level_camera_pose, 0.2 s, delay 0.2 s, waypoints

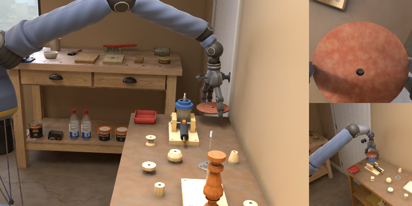R 291 563 1639, 6 100 1, -24 1 97, 144, tips 0 -84 177, 15 82 179, -15 82 178. Base. Camera 1504, 1 32 95, 100 -4 0
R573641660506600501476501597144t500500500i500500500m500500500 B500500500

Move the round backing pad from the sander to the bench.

R573651660501600500480500598129t500515503i500487502m500487503
